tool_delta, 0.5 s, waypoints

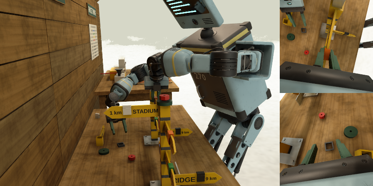R -132 532 1330, 24 69 -69, -94 0 -33, 58. L 65 326 1219, -3 93 36, 100 2 4, 15. Base. Camera 610, -1 23 97, 100 4 0

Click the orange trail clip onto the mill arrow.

R499502501500500500500 L503499494499500499485 B500500500
